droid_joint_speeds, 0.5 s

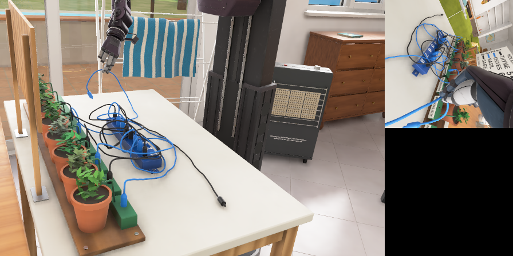R joints 61 85 -114 126 -8 -21 40, 342 -271 170, 36 -21 -91, 53 85 1, 0, tips 11 35 105, 21 38 104, 7 42 106, -8 36 47, -18 35 43. Torso joints 818. Base. Camera 1079 813 536, -69 -61 -40, -69 72 9

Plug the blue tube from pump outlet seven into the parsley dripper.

[-0.44, 0.00, -0.02, -0.01, -0.91, -0.17, 0.85, 1.00, 0.000, 0.000, 0.000, 0.000, 0.000, 0.000, 0.000, 0.000, 0.000, 0.000, 0.000, 0.000, 0.000, 0.000, 0.000, 0.000, 0.000, 0.000, 0.000]
